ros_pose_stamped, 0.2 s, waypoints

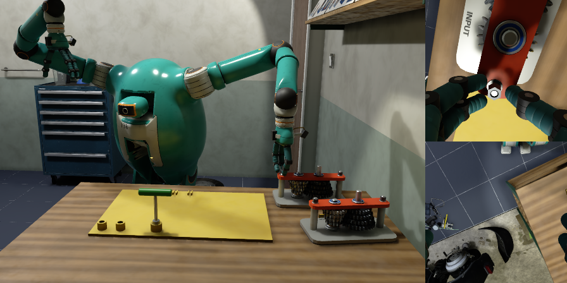R 315 -198 402, 0 0 -100, 0 100 0, 126, tips 0 -75 146, 12 74 147, -12 74 147. L 164 614 112, 0 0 -100, 80 61 0, 18, tips 0 18 146, 12 -17 147, -12 -17 147. Base. Camera 1348 933 507, -87 -42 -24, -44 90 1
right_pose: {position: {x: 0.3146, y: -0.1979, z: 0.4017}, orientation: {x: 0.000, y: 1.000, z: 0.000, w: 0.000}}
right_gripper: {position: 0.1261}
right_thumb: {thumb_x: 0.0000, thumb_y: -0.0749, thumb_z: 0.1456}
right_index: {index_x: 0.0115, index_y: 0.0736, index_z: 0.1467}
right_middle: {middle_x: -0.0115, middle_y: 0.0736, middle_z: 0.1467}
left_pose: {position: {x: 0.1638, y: 0.6143, z: 0.1122}, orientation: {x: -0.444, y: -0.896, z: -0.002, w: 0.000}}
left_gripper: {position: 0.0179}
left_thumb: {thumb_x: 0.0000, thumb_y: 0.0181, thumb_z: 0.1457}
left_index: {index_x: 0.0115, index_y: -0.0172, index_z: 0.1468}
left_middle: {middle_x: -0.0115, middle_y: -0.0166, middle_z: 0.1468}
base: {forward: 0.0000, left: 0.0000, turn_left: 0.000}

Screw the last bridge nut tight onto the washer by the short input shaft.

right_pose: {position: {x: 0.3145, y: -0.1981, z: 0.4019}, orientation: {x: 0.000, y: 1.000, z: 0.001, w: 0.001}}
left_pose: {position: {x: 0.1630, y: 0.6150, z: 0.1122}, orientation: {x: -0.201, y: -0.980, z: -0.002, w: 0.001}}
left_gripper: {position: 0.0177}
left_thumb: {thumb_x: 0.0000, thumb_y: 0.0180, thumb_z: 0.1457}
left_index: {index_x: 0.0115, index_y: -0.0166, index_z: 0.1468}
left_middle: {middle_x: -0.0115, middle_y: -0.0165, middle_z: 0.1469}
base: {forward: -0.0001, left: 0.0002, turn_left: 0.000}
